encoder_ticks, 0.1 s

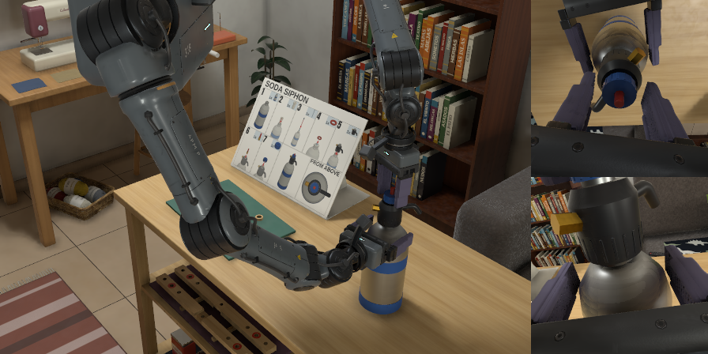R joints 27 16 -85 58 24 26 -137, 481 79 983, 53 85 -7, 85 -53 0, 94. L joints 98 9 -133 89 -48 8 -153, 482 80 1078, 1 0 -100, -60 80 0, 52. Torso joints 678. Base. Camera 438 -1180 1847, -16 85 -51, 98 18 0
2353,2228,1083,2710,2317,2347,492,94,3161,2151,534,3066,1500,2135,307,52,678,0,0,2048

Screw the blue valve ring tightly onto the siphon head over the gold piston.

2352,2231,1082,2714,2318,2346,492,94,3163,2152,535,3067,1499,2135,308,52,678,0,0,2048
